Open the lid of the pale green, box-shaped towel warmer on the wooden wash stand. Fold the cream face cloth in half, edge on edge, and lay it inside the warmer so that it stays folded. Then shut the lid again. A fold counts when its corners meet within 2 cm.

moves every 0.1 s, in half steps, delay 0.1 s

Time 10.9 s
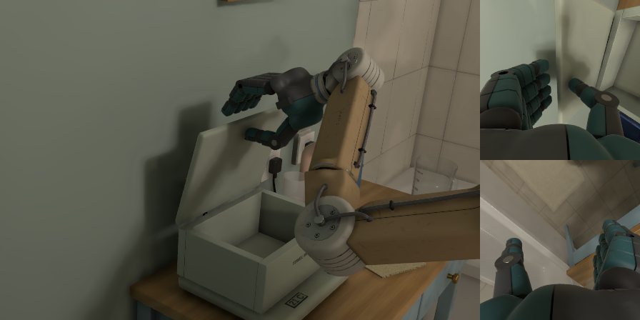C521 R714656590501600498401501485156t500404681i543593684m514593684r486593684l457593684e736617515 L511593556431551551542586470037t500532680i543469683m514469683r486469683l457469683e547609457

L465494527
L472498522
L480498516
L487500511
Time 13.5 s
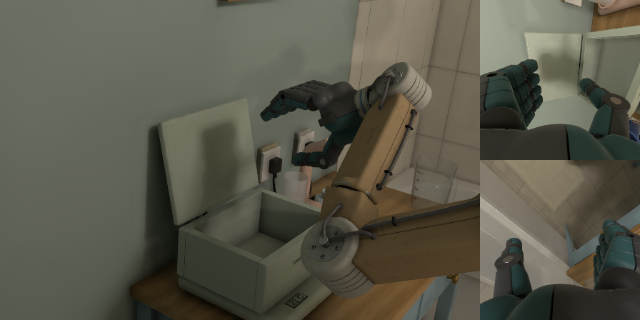C521 R714656589501600498401501485156t500404681i543593684m514593684r486593684l457593684e736617515 L542600546441554560544584468083t500556681i543447684m514447684r486447684l457447684e553623454

L597534506502520482500
L597534508502520482500
L596534510502520482500
L596536512502520482500
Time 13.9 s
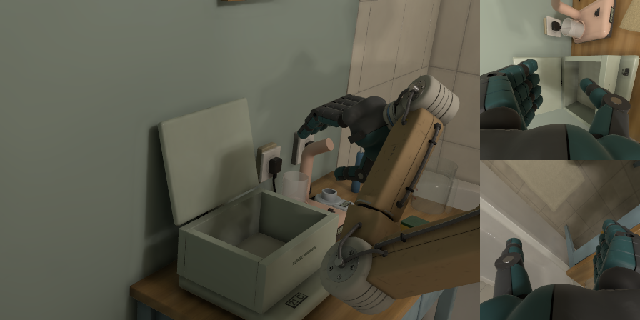C521 R714656589501600498401501485156t500404681i543593684m514593684r486593684l457593684e736617515 L561606547455558568549579464083t500556681i543447684m514447684r486447684l457447684e561630456

L594538512500518482500
L589542513498518483500
L587548516495518485500
L581556521491516486500
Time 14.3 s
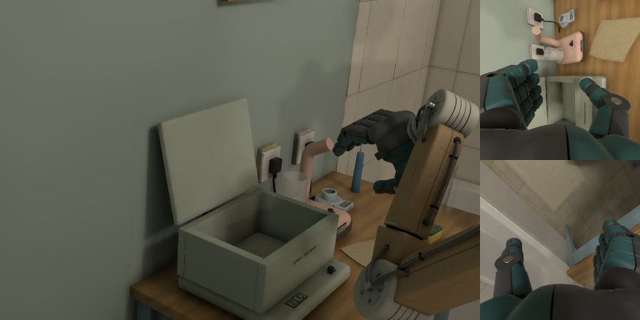C521 R714656589501600498401501485156t500404681i543593684m514593684r486593684l457593684e736617515 L584616551475563573554572456083t500556681i543447684m514447684r486447684l457447684e582644461

L576562524487514487500
L568568526484512488500
L561572529481512492500
L554578531477510494500
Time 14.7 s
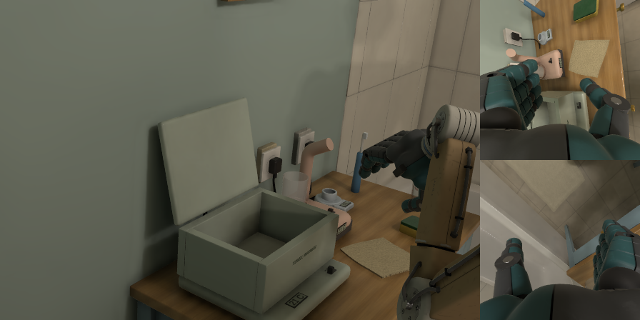C521 R714656590501600498401501485156t500404681i543593684m514593684r486593684l457593684e736617515 L600630558488573567555561443083t500556681i543447684m514447684r486447684l457447684e601649464

L548580532474508496500
L542578530474506496500
L536568529478506497500
L526550519484504498500
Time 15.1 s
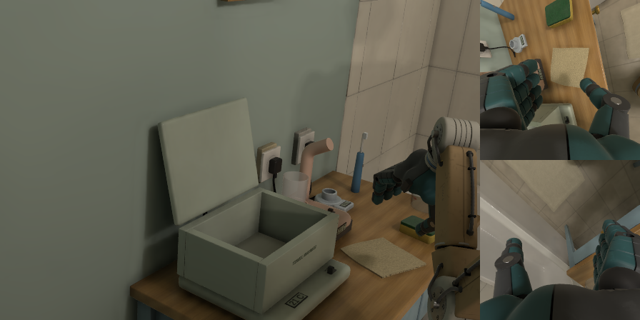C521 R714656590501600498401501485156t500404681i543593684m514593684r486593684l457593684e736617515 L609646564494584554553549431083t500556681i543447684m514447684r486447684l457447684e610648468

L514528510492502500500
R499500496 L506512501
L500504498500500500500
L499500498
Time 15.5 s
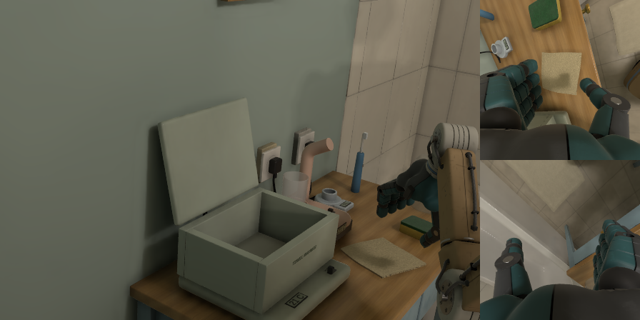C521 R714656589501600498401501485156t500404681i543593684m514593684r486593684l457593684e736618515 L614654568495588547551542425083t500556681i543447684m514447684r486447684l457447684e613647470

hold
hold
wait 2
L498502500
L496502499
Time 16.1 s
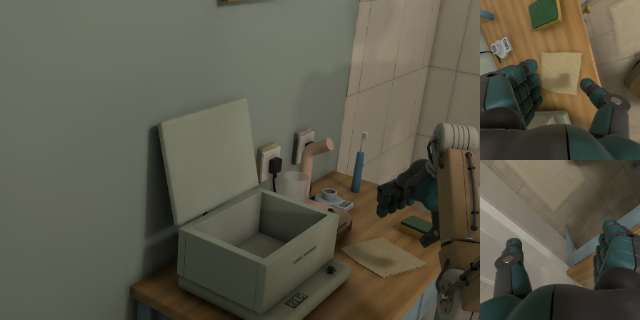C521 R714656589501600498401501485156t500404681i543593684m514593684r486593684l457593684e736617515 L613653568495588547552542425083t500556681i543447684m514447684r486447684l457447684e613646470

hold
hold
hold
L495512505492502498500
L489524514484502498500
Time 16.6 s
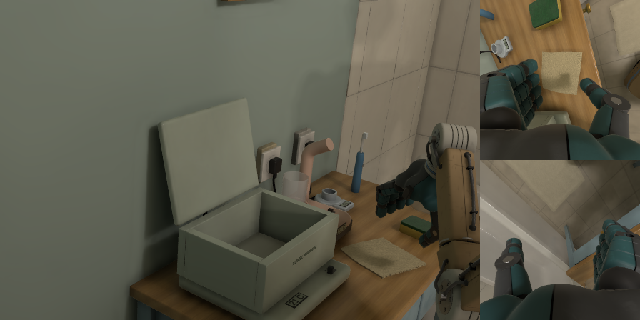C521 R714656589501600498401501485156t500404681i543593684m514593684r486593684l457593684e736617515 L613653568495588547552542426083t500556681i543447684m514447684r486447684l457447684e613646470

L482534525476500498500
L481542528472502497500
L479546530469502499500
R501500496 L479546530469502499500
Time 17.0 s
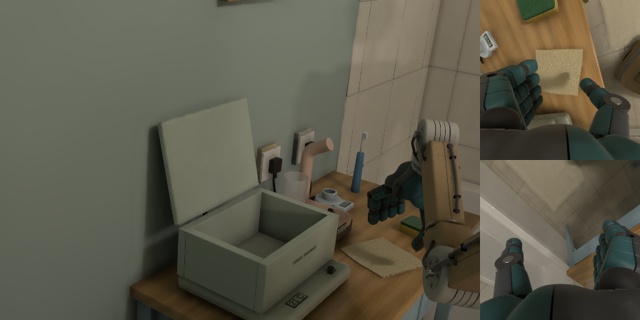C521 R714656590501600498401501485156t500404681i543593684m514593684r486593684l457593684e736617515 L609661573497595531551528419083t500556681i543447684m514447684r486447684l457447684e607638479

L479540526472502497500
L482536523476500498500
L485534519482500498500
L489534512488502499500
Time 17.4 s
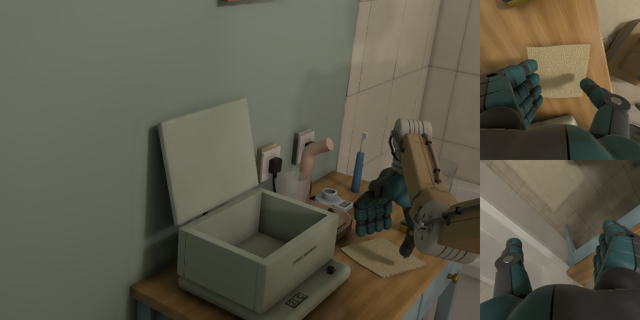C521 R714656590501600498401501485156t500404681i543593684m514593684r486593684l457593684e736618515 L605671579499600507551507414083t500556681i543447684m514447684r486447684l457447684e605622492

L493532504494502501500
L498526500
L501520496502500500500
L499518494
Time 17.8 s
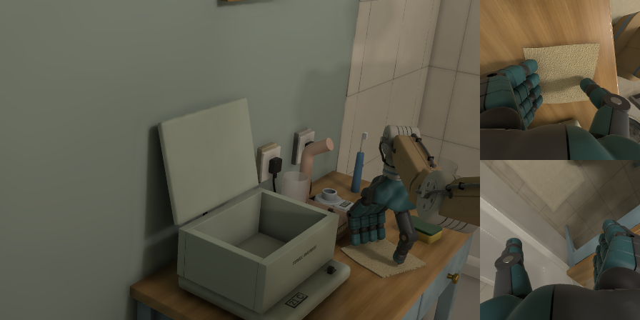C521 R714656590501600498401501485156t500404681i543593684m514593684r486593684l457593684e736618515 L603677582500600500550500414083t500556681i543447684m514447684r486447684l457447684e607613498

L499514494
hold
L501508494i500499500m500499500l500499500
Lt500501500
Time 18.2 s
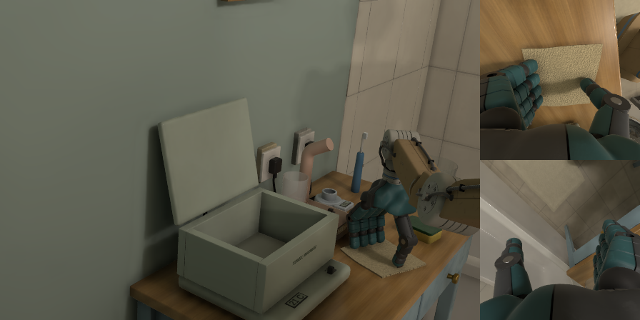C521 R714656589501600498401501485156t500404681i543593684m514593684r486593684l457593684e736617515 L603679582500600501550501414083t500557681i543447683m514447683r486447683l457447683e607613497

hold
Lt500498500i500501500m500501500r500501500l500501500
L502510492500498500500t500493500i500503500m500503500r500503500l500503500
Lt500485499i500506500m500506500r500506500l500506500
L500510492t500475496i500510499m500510499r500510499l500510499
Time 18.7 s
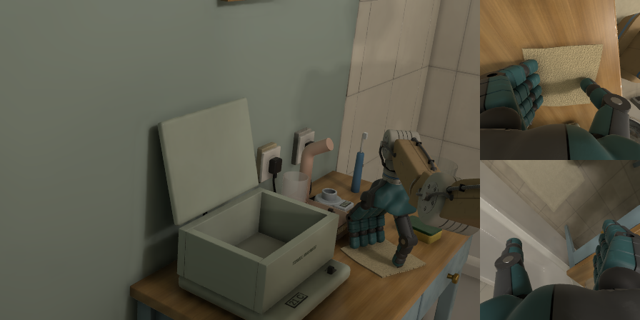C521 R714656589501600498401501485156t500404681i543593684m514593684r486593684l457593684e736617515 L603679582499600502551502414083t500556680i543448683m514448683r486448683l457448683e607614497

Lt500471495i500513499m500513499r500513499l500513499
L500510492500498500500i500513499m500513499r500513499l500513499
Lt500487497i500508499m500508499r500508499l500508499
Lt500502501i500501500m500501500r500501500l500501500
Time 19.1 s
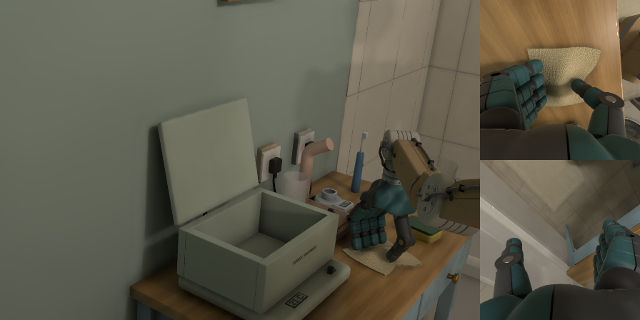C521 R714656590501600498401501485156t500404681i543593684m514593684r486593684l457593684e736617515 L603680583499600502552502414048t500533677i543459683m514459683r486459683l457459683e607614497

L503508488498498500500t500513504i500496501m500496501r500496501l500496501
Lt500520504i500493501m500493501r500493501l500493501
Lt500515503i500497501m500497501r500497501l500497501
Lt500516502i500496501m500496501r500497501l500496501
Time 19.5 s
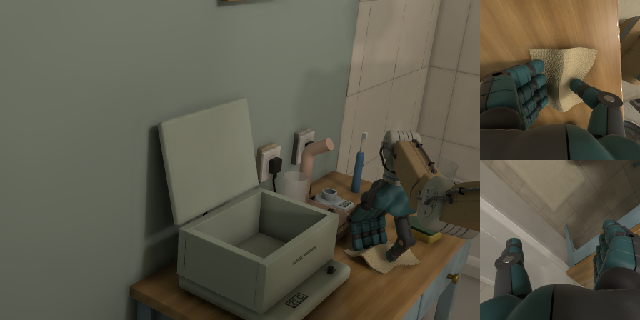C521 R714656589501600498401501485156t500404681i543593684m514593684r486593684l457593684e736618515 L603680582499600503553503415051t500536679i543459683m514459683r486459683l457459683e607615496

L502510492498498500500t500512502i500499501m500499501r500500501l500499501
Lt500510502
Lt500500501r500501500
L500512490500498500500t500489498i500503499m500503499r500503499l500503499
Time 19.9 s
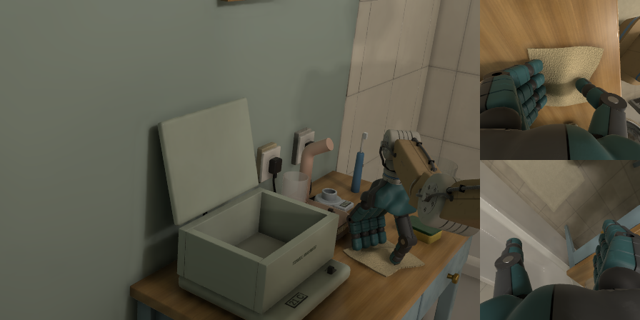C521 R714656589501600498401501485156t500404681i543593684m514593684r486593684l457593684e736617515 L603679582499600502553502415064t500548681i543457684m514457684r486457684l457457684e607614497

Lt500479496i500507499m500507499r500507499l500507499
Lt500470492i500512498m500512498r500512498l500512498
L500510492500498502500t500470492i500513498m500513498r500513498l500513498
Li500512498m500512498r500512498l500512498
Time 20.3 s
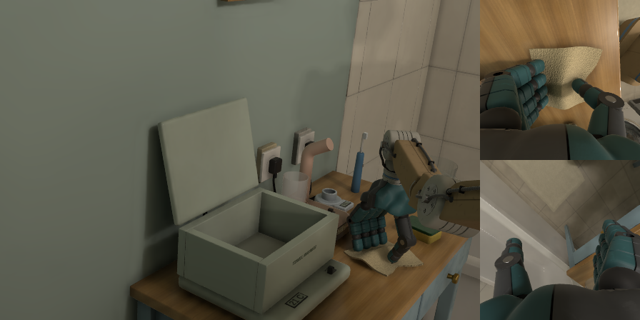C521 R714656589501600498401501485156t500404681i543593684m514593684r486593684l457593684e736617515 L603680582499600502554503416039t500530677i543464682m514464682r486464682l457464682e607615497

Lt500490498i500508499m500508499r500508499l500508499
Lt500499502i500505500m500505500r500505500l500505500
Lt500506504i500502501m500502501r500502501l500502501
Lt500508505
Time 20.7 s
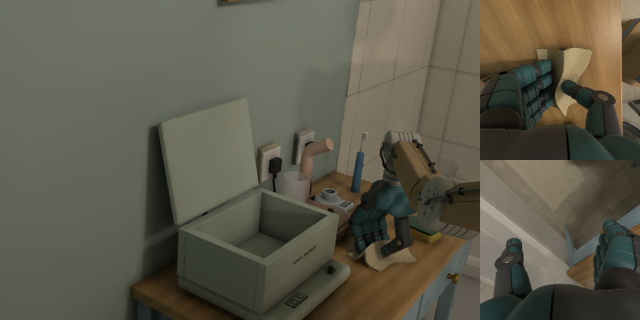C521 R714656589501600498401501485156t500404681i543593684m514593684r486593684l457593684e736618515 L603680582498600503555503416017t500517674i543473681m514473681r486473681l457473681e607615496

Lt500508504i500500501m500500501r500500501l500500501
Lt500507503i500500501m500500501r500500501l500500501
Lt500505502
L502504490
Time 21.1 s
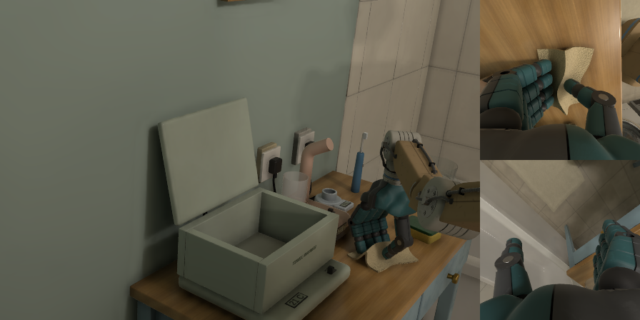C521 R714656589501600498401501485156t500404681i543593684m514593684r486593684l457593684e736618515 L603680582498600503555503416023t500523678i543474682m514474682r486474682l457474682e607615496

L502498490t500504502
L498494489
L491494488t500503502
L483496484
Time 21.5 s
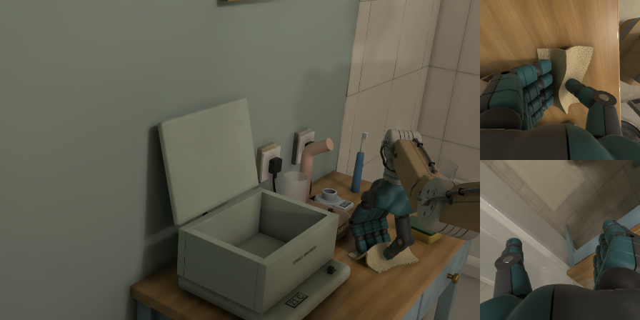C521 R714656590501600498401501485156t500404681i543593684m514593684r486593684l457593684e736618515 L603679582499600502555502416026t500525679i543473683m514473683r486473683l457473683e607616496

L481502483t500509501i500495501m500495501r500495501l500495501
L487504487t500496501i500503501m500503501r500503501l500503501
L496506491502498500500t500495500
L501506494504498501500t500495500i500505500m500505500r500505500l500505500
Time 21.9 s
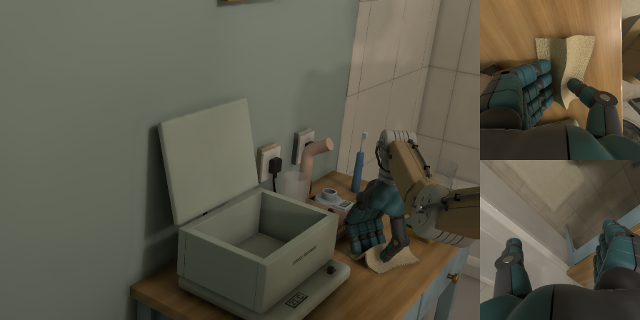C521 R714656589501600498401501485156t500404681i543593684m514593684r486593684l457593684e736618515 L599679579499600502555503416030t500528681i543473684m514473684r486473684l457473684e604619493

Lt500494500i500506500m500506500r500506500l500506500
Lt500495500i500506500m500506500r500506500l500506500
Lt500495500
Lt500494500i500506500m500506500r500506500l500506500
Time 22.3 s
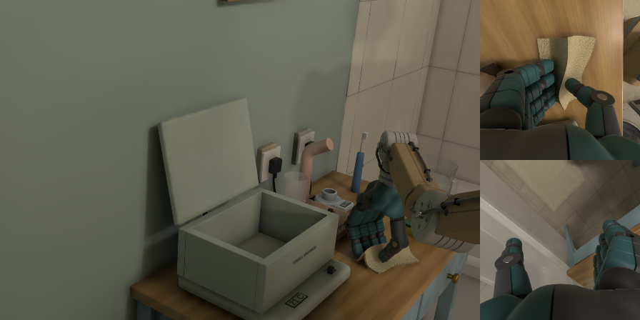C521 R714656589501600498401501485156t500404681i543593684m514593684r486593684l457593684e736618515 L599679579498600504555504417019t500523681i543479684m514479684r486479684l457479684e604620493

Li500506500m500506500r500506500l500506500
Lt500495500i500506500m500506500r500506500l500506500
Lt500495500i500506500m500506500r500506500l500506500
Lt500494500i500506500m500506500r500506500l500506500
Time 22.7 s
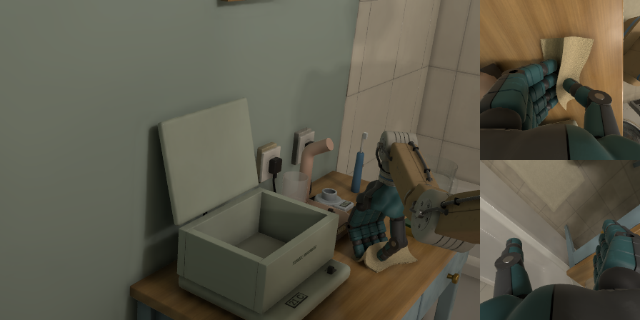C521 R714656589501600498401501485156t500404681i543593684m514593684r486593684l457593684e736617515 L599679579498600503555504417008t500519681i543485684m514485684r486485684l457485684e604620493

Lt500499500i500506500m500506500r500506500l500506500
Lt500499499i500507499m500507499r500507499l500507499
Li500508499m500502499r500502499l500508499
Lt500496499i500503499m500503499r500503499l500503499
Lt500490497i500504498m500504498r500504498l500504498
Lt500484494i500506497m500506497r500506497l500506497
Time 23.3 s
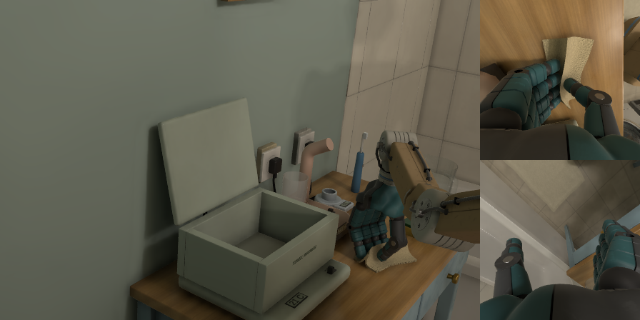C521 R714656590501600498401501485156t500404681i543593684m514593684r486593684l457593684e736618515 L599679579498600504555504417005t500521682i543490685m514490685r486490685l457490685e604620493

Lt500481492i500508496m500508496r500508496l500508496
hold
hold
L501488496505502503500t500484494i500507498m500507498r500507498l500506498
L499470494511504507500t500485495i500506498m500506498r500506498
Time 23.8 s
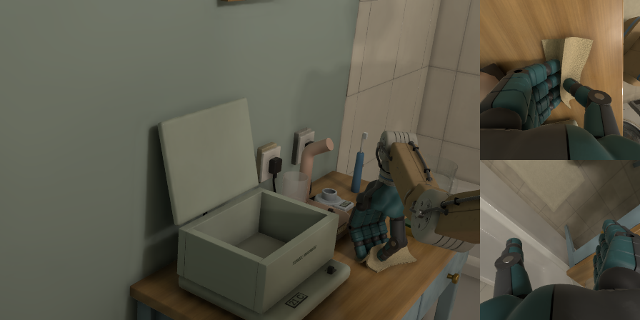C521 R714656589501600498401501485156t500404681i543593684m514593684r486593684l457593684e736618515 L599679579498600504555504417003t500520681i543490684m514490684r486490684l457491684e604620493

L499452494517504508500t500486495
L500440492521504507500t500487496i500505498m500505498r500505498l500505498
L496434491526502502500
L495434488529502499500t500488496
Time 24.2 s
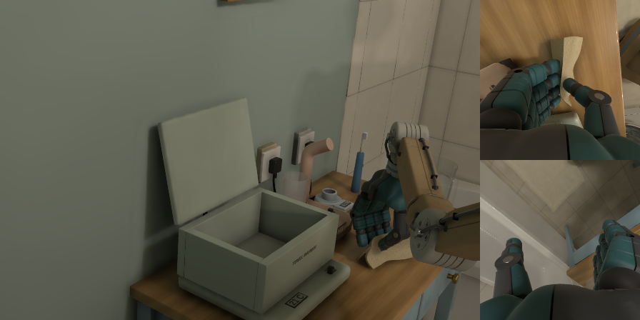C521 R714656589501600498401500485156t500404681i543593684m514593684r486593684l457593684e736617515 L599667578493598519552519417004t500520681i543490684m514490684r486490684l457490684e602631485

L493440488527502498500
L496448491523500497500t500489496
L497464493517500498500
L497478495510502500500
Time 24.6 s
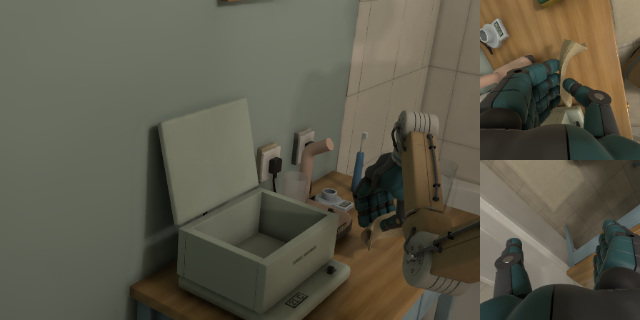C521 R714656589501600498401500485156t500404681i543593684m514593684r486593684l457593684e736617515 L598655577494593536552534422004t500519681i543490685m514490685r486490685l457490685e599636480

hold
L500498498500500500500
hold
hold
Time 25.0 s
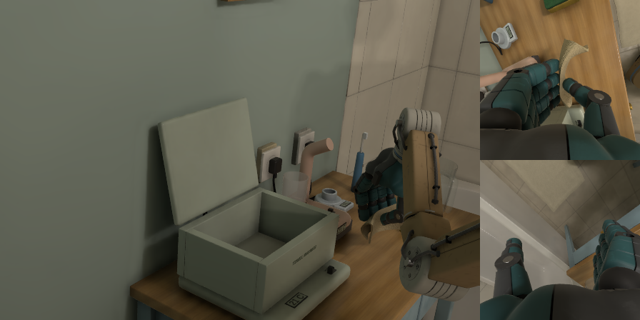C521 R714656590501600498401501485156t500404681i543593684m514593684r486593684l457593684e736617515 L598652576495591540552537423004t500519681i543489685m514489685r486489685l457490685e598636478

hold
hold
hold
L493476494506496499500
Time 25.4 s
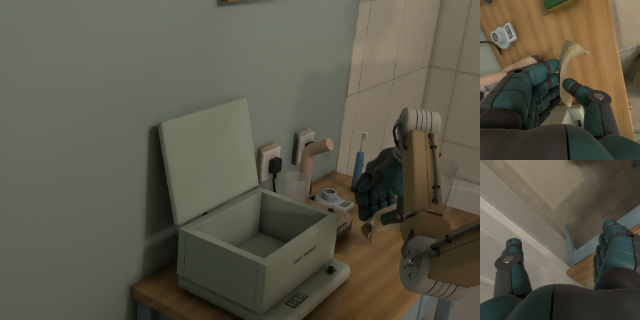C521 R714656589501600498401501485156t500404681i543593684m514593684r486593684l457593684e736617515 L598652576495591540552537423004t500519681i543489685m514489685r486489685l457490685e598636478

L482450490512494501500
L473426485518490500500
L465416482520488501500
L452416476520486503500
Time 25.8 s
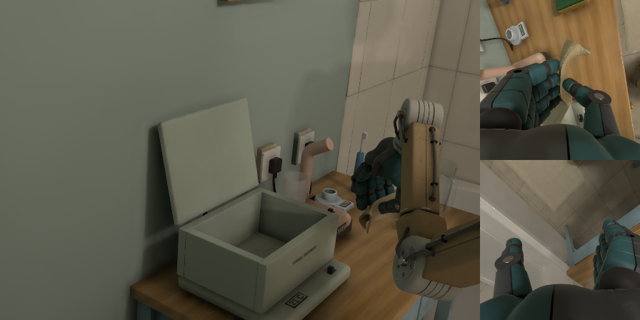C521 R714656589501600498401501485156t500404681i543593684m514593684r486593684l457593684e736618515 L594642575492588548555544429003t500519681i543489685m514489685r486489685l457489685e593636477

L439426471516484504500
L426444464511484507500
L417462460504484509500t500490497
L409478458499484512500
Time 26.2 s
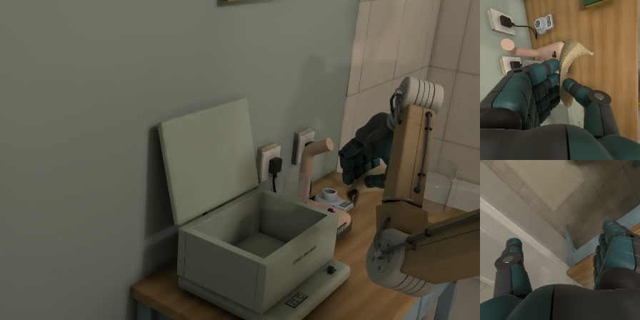C521 R714656589501600498401500485156t500404681i543593684m514593684r486593684l457593684e736617515 L581625568484581557561554441003t500519681i543489685m514489685r486489685l457489685e580632474

L405488457497484514500
L407498458495486513500
L407500458495486513500
L406500455493484513500
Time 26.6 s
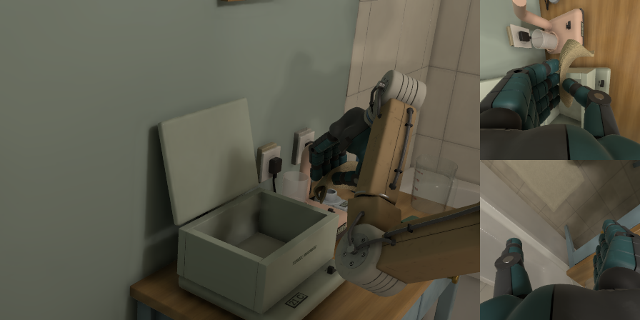C521 R714656589501600498401500485156t500404681i543593684m514593684r486593684l457593684e736617515 L561622559470580553562558447003t500519681i543489685m514489685r486489685l457489685e565627466

L406500455493484513500
L405504457493484513500
L407512460493486513500
L409526466492488508500
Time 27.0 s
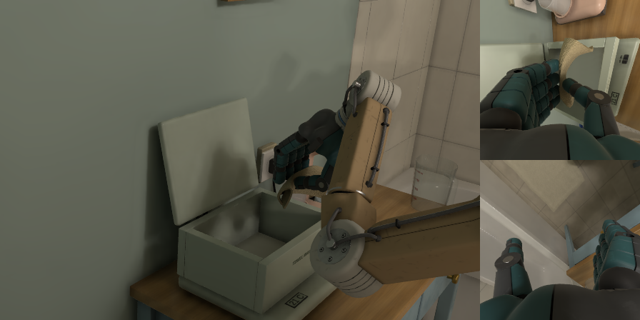C521 R714656589501600498401501485156t500404681i543593684m514593684r486593684l457593684e736617515 L537623549456579543563561452003t500519681i543489685m514489685r486489685l457489685e551620453

L413540477489490502500
L424560490489494495500
L438576502490496489500
L454582504491498488500
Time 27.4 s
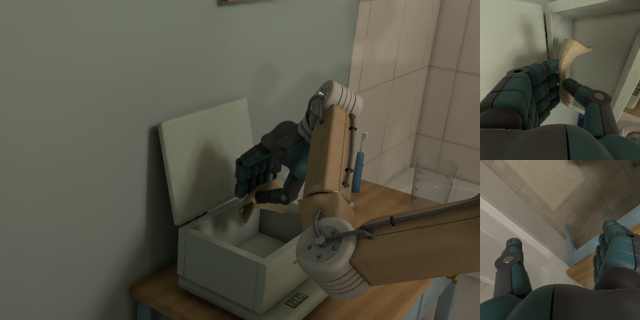C521 R714656589501600498401501485156t500404681i543593684m514593684r486593684l457593684e736617515 L518634545455583534566556451004t500519681i543489685m514489685r486489685l457489685e548618449

L470578503492500490500
L485570501496500493500
L500564500497500495500
L511556498497500497500
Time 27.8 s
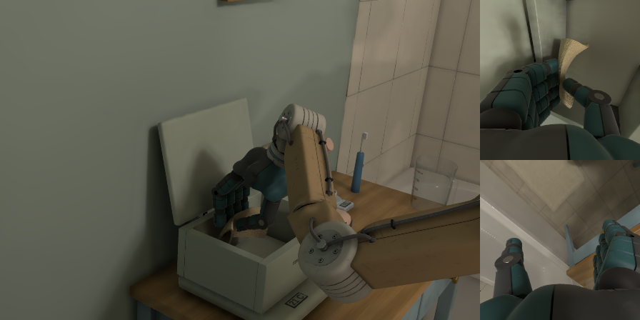C521 R713656589501600498401501485156t500404681i543593684m514593684r486593684l457593684e736617515 L511649546461587529571548448004t500519681i543489685m514489685r486489685l457489685e549620449

L515544497497502497500
L524532495497502493500
L528522494494500490500
L532516495491498488500
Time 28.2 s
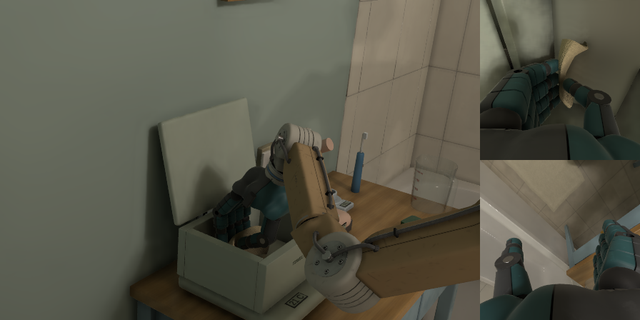C521 R714656589501600498401501485156t500404681i543593684m514593684r486593684l457593684e736617515 L514659546465590526572544446004t500519681i543489685m514489685r486489685l457489685e552625449

L532514495491500486500
L528516494491500486500l500505498
L524518493489500487500i500505498
L522520495489500487500m500505498
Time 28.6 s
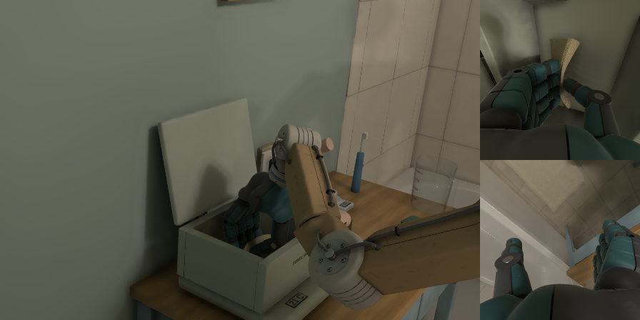C521 R714656589501600498401501485156t500404681i543593684m514593684r486593684l457593684e736617515 L521663545475595519576531443004t500520681i543490684m514490684r486490684l457490684e555625454

L517522496491500486500
L512518495493500488500r500505498
L507510496496500493500
hold
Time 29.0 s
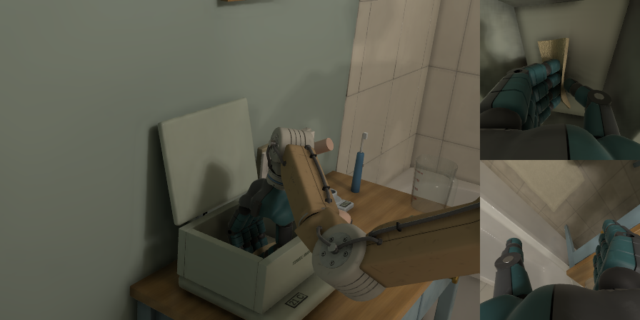C521 R714656589501600498401501485156t500404681i543593684m514593684r486593684l457593684e736617515 L523667544483598513578521442004t500520682i543490684m514490684r486490684l457490684e556624457

hold
hold
L500502498t500490496i500503498m500503498r500503498l500503498
Lt500498497i500495499m500495499r500495499l500495499
L500500500t500505499i500487500m500487500r500487500l500487500
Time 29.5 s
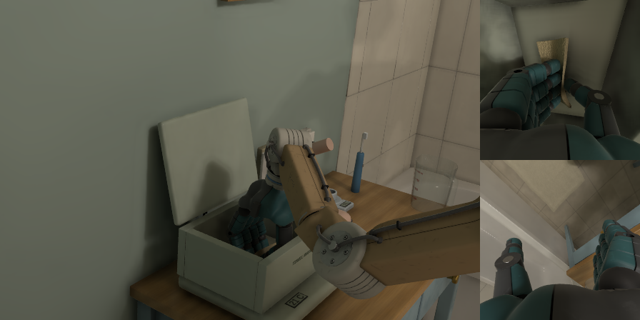C521 R714656589501600498401501485156t500404681i543593684m514593684r486593684l457593684e736617515 L524668544485598512579520441004t500520682i543490684m514490684r486490684l457490684e556623458

L498498500t500509499i500485500m500485500r500485500l500485500
L498496500t500510500m500487500r500487500l500489500
L500496500t500507500i500494500m500494500r500494500
L500496500t500503500
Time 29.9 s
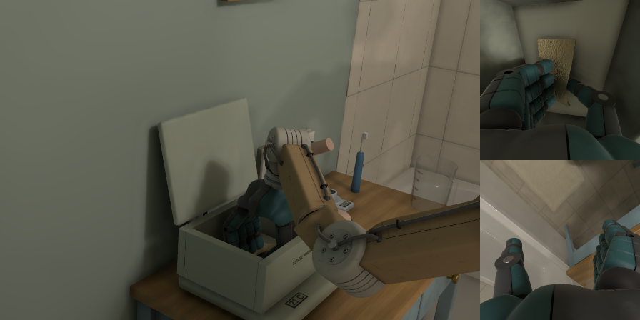C521 R714656589501600498401501485156t500404681i543593684m514593684r486593684l457593684e736617515 L523668545485598512579519441025t500527680i543475684m514475684r486475684l457475684e556623458

L500494500
L500476500503500505500
L498456501508500510500t500497500i500503500m500503500r500503500l500503500
L495448505511500515500t500495500i500505500m500505500r500505500l500505500
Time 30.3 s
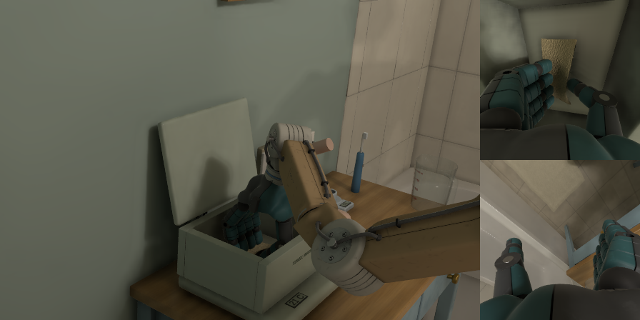C521 R714656590501600498401501485156t500404681i543593684m514593684r486593684l457593684e736617515 L523664545482597514578522442028t500528681i543475684m514475684r486475684l457475684e555622458

L490452514512498517500t500495500i500505500m500505500r500505500l500505500
L484474533514500520500t500495500i500505500m500505500r500505500l500505500
L479500546516500520500t500495500i500505500m500505500r500505500l500505500
L486528534t500495500i500505500m500505500r500505500l500505500
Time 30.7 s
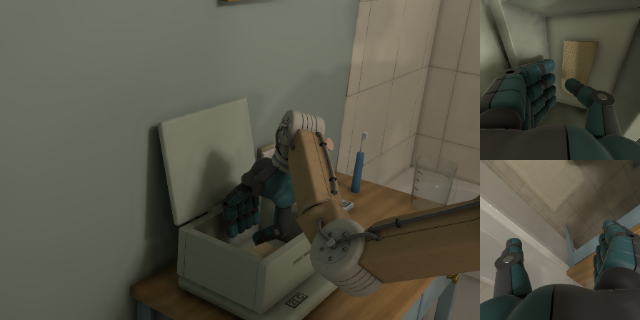C521 R714656589501600498401501485156t500404681i543593684m514593684r486593684l457593684e736617515 L518656552468591524574540446016t500523680i543481684m514481684r486481684l457481684e556623458

L500542510500500500500t500495500i500505500m500505500r500505500l500505500
L516542492494502492500t500495500i500505500m500505500r500505500l500505500
L527534482489500487500t500495500i500505500m500505500r500505500l500505500
L529526480488500483500t500495500i500505500m500505500r500505500l500505500
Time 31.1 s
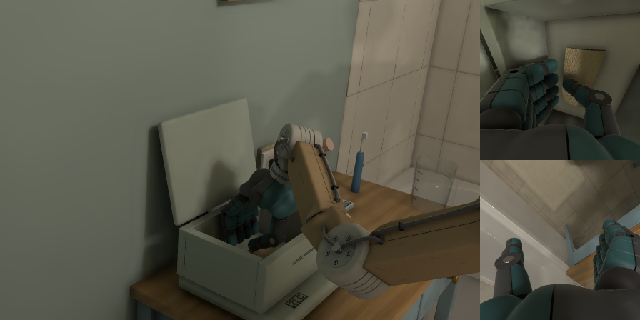C521 R714655589501600498401501485156t500404681i543593684m514593684r486593684l457593684e736618515 L520665552472594520575535444005t500518680i543487684m514487684r486487684l457487684e558625460

L527520480488500483500t500495500i500505500m500505500r500505500l500505500
L523514479488500483500t500495500i500505500m500505500r500505500l500505500
L523510483489500485500t500495500i500505500m500505500r500505500l500505500
L518508484492500490500t500496501i500505500m500505500r500505500l500505500
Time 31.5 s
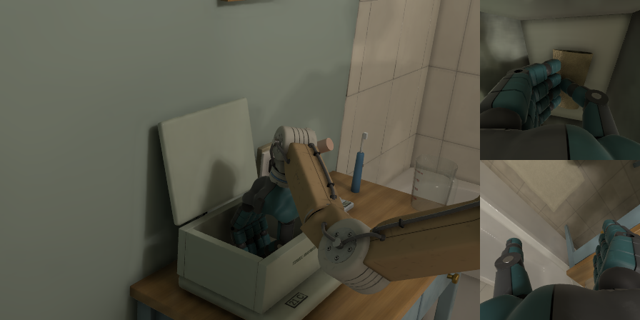C521 R714656589501600498401501485156t500404681i543593684m514593684r486593684l457593684e736617515 L525668549483598513578521442000t500512680i543492684m514492684r486492684l457492684e559624461

L515508487496500493500t500497501
L510506492497500495500t500496500
Lt500495498i500505498m500505498r500505498l500505498
L503508497t500484492i500510496m500510496r500510496l500510496
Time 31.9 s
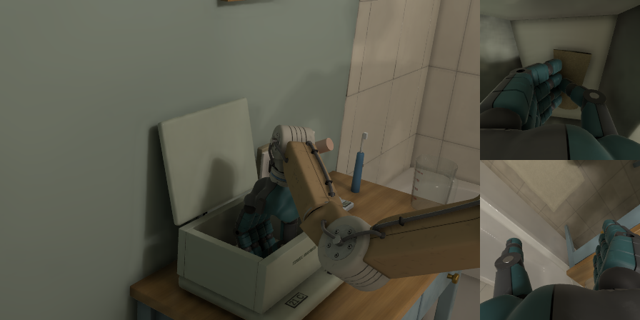C521 R714656589501600498401501485156t500404681i543593684m514593684r486593684l457593684e736617515 L527668547487599510579516441000t500510681i543493685m514493685r486493685l457493685e558623462

Lt500475486i500514494m500514494r500514494l500514494
Lt500473484i500515493m500515493r500515493l500515493
L498496500501498502500t500479488i500509495m500509495r500509495l500509495
L495478503506498508500t500499496i500493498m500492499r500492499l500493498
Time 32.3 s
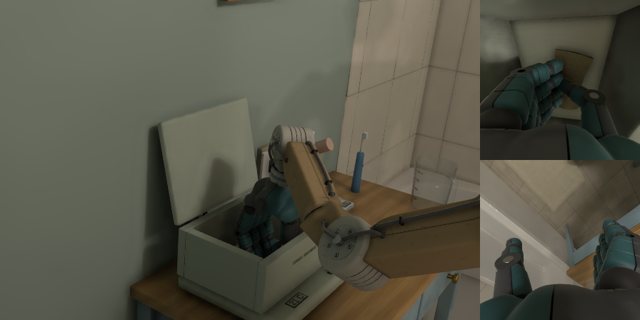C521 R714656589501600498401501485156t500404681i543593684m514593684r486593684l457593684e736617515 L527668547487599510579516441000t500508679i543495684m514495684r486495684l457496684e558623462

L489456504511500515500t500519500i500484499m500480500r500480500l500484499
L486438505512500517500t500520501i500477500m500473501r500473501l500477500
L487426503512500517500t500525502i500480500m500480500r500480500l500480500
L485418501514500520500i500488500m500488500r500488500l500488500
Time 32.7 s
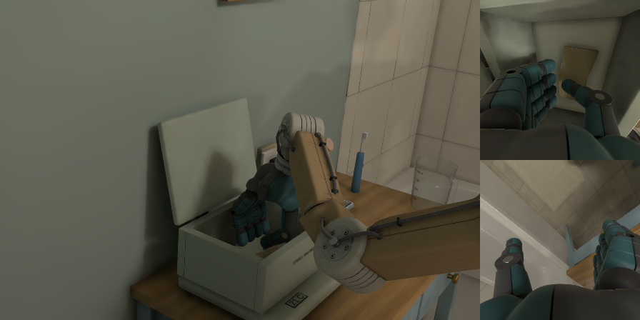C521 R714655589501600498401501485156t500404681i543593684m514593684r486593684l457593684e736617515 L524655549475595519576531444024t500523680i543474684m514474684r486474684l457474684e555622459

L484414500516500520500t500511501
L485410501516500520500i500498500m500498500r500498500l500498500
L485416501514500518500
L487422501512500517500
